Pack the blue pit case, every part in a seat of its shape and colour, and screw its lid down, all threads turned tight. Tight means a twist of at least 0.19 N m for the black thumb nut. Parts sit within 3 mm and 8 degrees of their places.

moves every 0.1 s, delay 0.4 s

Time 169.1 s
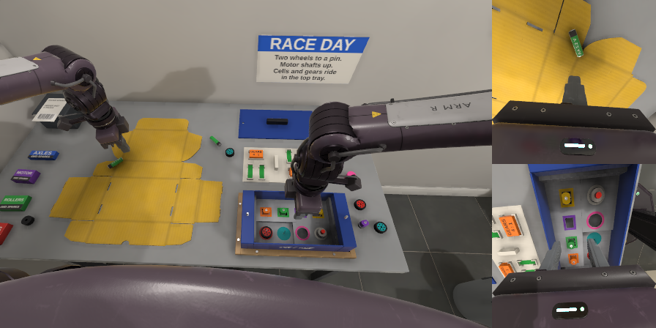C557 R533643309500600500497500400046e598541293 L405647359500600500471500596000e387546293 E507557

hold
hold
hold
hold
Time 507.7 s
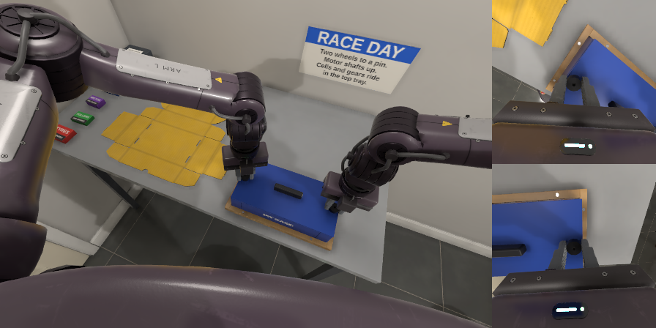C557 R558644307500600500585500447025e616543274 L499645331500600499600500493026e435540317 E507557

R499500499500552500500 L499500499500553500500e512483497
R499500499500552500500 L499500499500553500500
R499500500500553500500 L498500499500553500500e506495499
R499500500500553500500 L498500499501553500500e502500500
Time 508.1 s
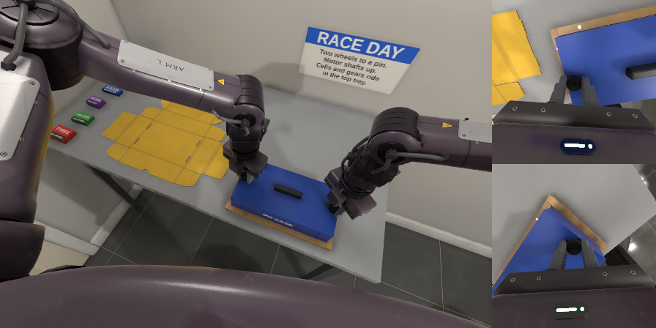C557 R558645307500600500511500401025e616547273 L499645331500600500556500417026e438535317 E507557

R499500500500553500500 L498500500501553500500e501500500
R499500500500553500500 L500500500500554500500e503499500
R499500500500549500500 L500499499500550500500e502500500
R500500499500531500500 L500499499500531500500
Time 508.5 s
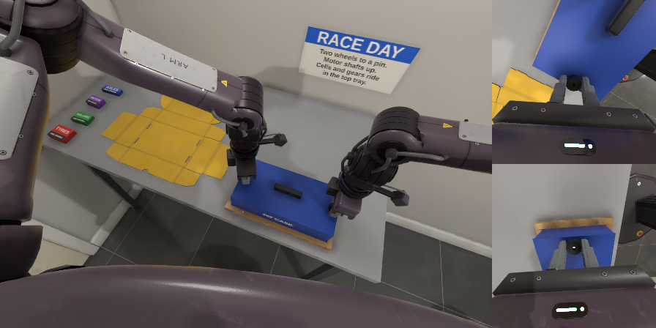C557 R558645307500600500445500416026e617549273 L498645331500600500489500401026e440530316 E507557

L499499499500511500500
hold
hold
R500500500501506500500 L499499498500506500500
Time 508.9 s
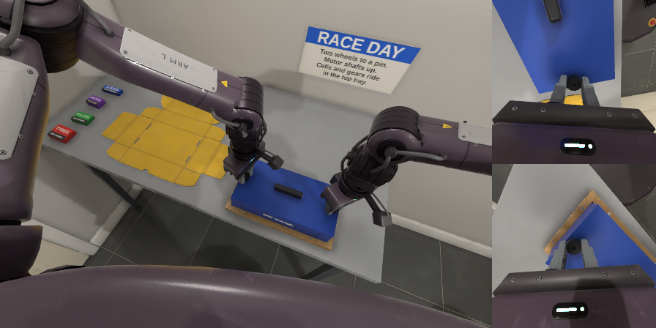C557 R558645307500600500403500476025e617551272 L499645331500600500424500435025e441530315 E507557

R500499500501513500500 L499499498500513500500
R500499500500529499500e497500504 L499499498500529500500
R500499499500540499500 L499499499500540500500
R500500499500529500500 L499499499500529500500
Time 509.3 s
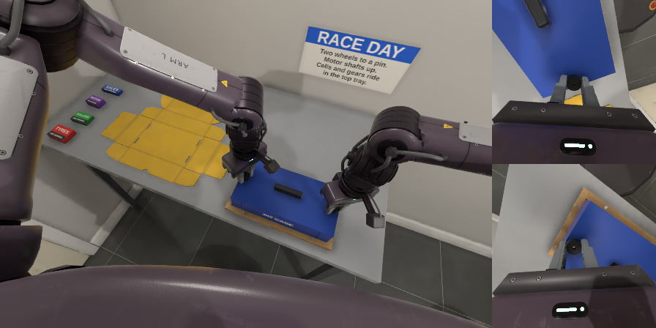C557 R558645307500600500402500480025e617551272 L499645331500600500421500439025e441529315 E507557

R499500499500511500500
hold
hold
R499499499500500500511 L499499499500500500511
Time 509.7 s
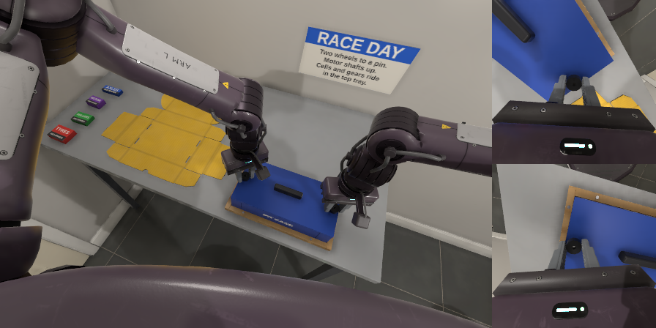C557 R558645307500600500403500523026e617552272 L499645331500600500403500477027e444526314 E507557

hold
hold
hold
hold
hold
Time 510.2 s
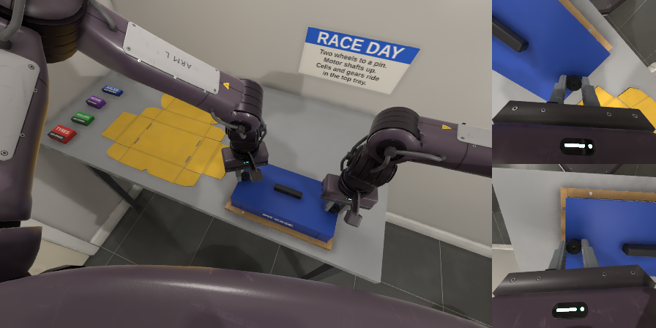C557 R558645307500600500403500525025e617552272 L499645331500600500402500479026e444526314 E507557

L499498499
R499494499 L499494499
R500486499 L499487499
R499475497e500481499 L498475496e499496497
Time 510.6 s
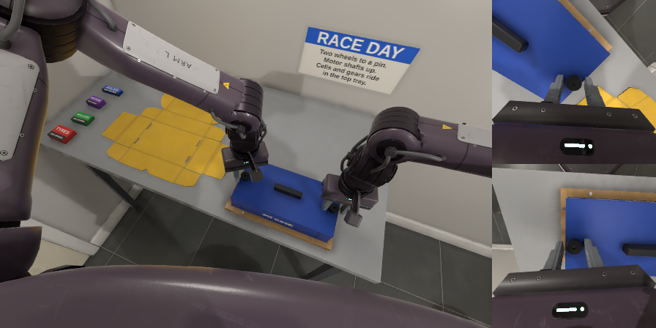C557 R558645307500600500403500525037e617552272 L499645331500600500402500479037e444526314 E507557

R498465494500500500523e500469498 L498465494500500500523e490482492
R498461491e500467495 L497461491e490477489
R498463488e499470493 L497463488
R498473490e499478494 L498474490
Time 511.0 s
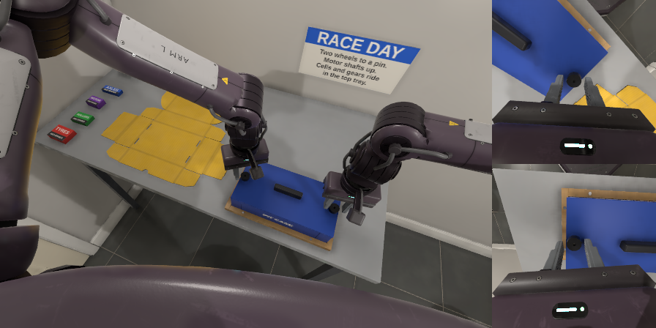C557 R558637306500600500403500525037e618548271 L499637331500600500402500479037e442523313 E507557

R499484494e498487497 L499484494
R499493497 L500493497
hold
L499500499
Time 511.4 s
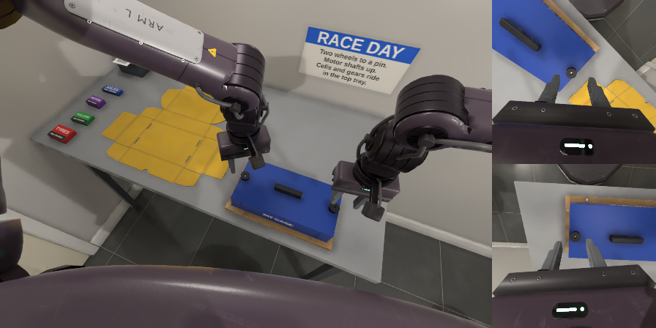C557 R557623302500600500403500525060e618535267 L498623327500600500402500479060e437514308 E507557

hold
hold
hold
hold
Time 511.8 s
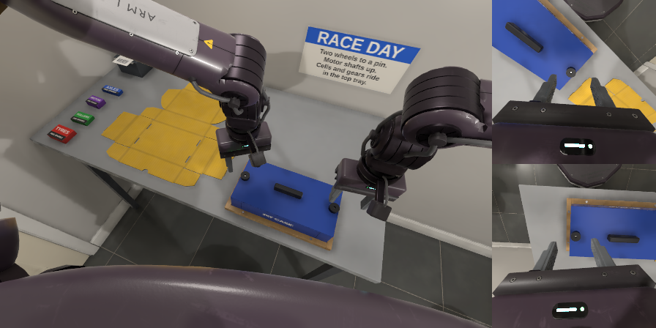C557 R557622302500600500403500525060e618534267 L498622327500600500402500479060e436513308 E507557

hold
hold
hold
hold
hold
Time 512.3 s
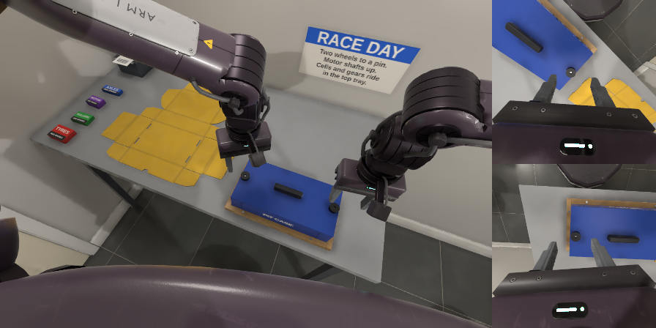C557 R557622302500600500403500525060e618534267 L498622327500600500402500479060e436513308 E507557

hold
hold
hold
hold
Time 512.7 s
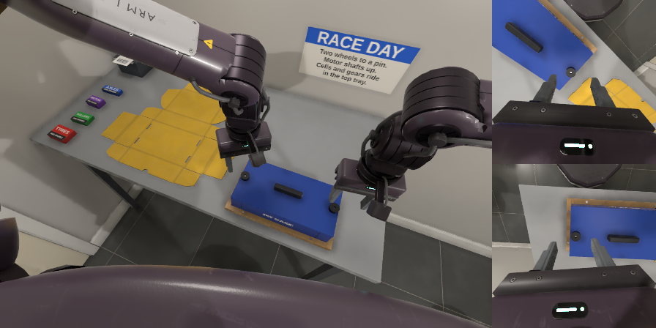C557 R557622302500600500403500525060e618534267 L498622326500600500402500479060e436513308 E507557

done
